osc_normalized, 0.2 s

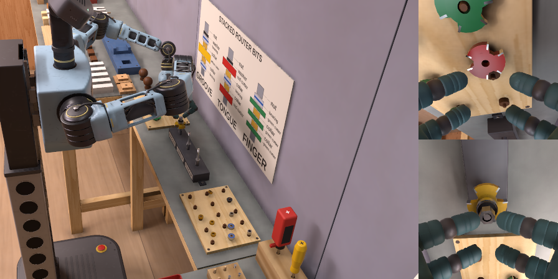R 455 92 103, 0 0 -100, -100 1 0, 13, tips 19 -14 109, 19 15 109, -19 14 109, -19 -14 109. L 472 315 41, -5 -38 -92, 97 -24 4, 35, tips 19 26 110, 19 -25 110, -19 -25 109, -19 25 109. Base. Camera 6 -1347 1044, 31 76 -57, 94 -32 9

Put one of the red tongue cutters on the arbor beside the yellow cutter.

[-0.038, -0.014, 0.001, 0.001, 0.001, 0.520, 0.76, 0.000, 0.000, 0.000, 0.000, 0.000, 0.000, 0.000, 0.000, 0.000, 0.000, 0.000, 0.000, 0.000, 0.000, 0.000, 0.000, 0.000, 0.000, 0.38, 0.000, 0.000, 0.000, 0.000, 0.000, 0.000, 0.000, 0.000, 0.000, 0.000, 0.000, 0.000, 0.000, 0.000, 0.000]
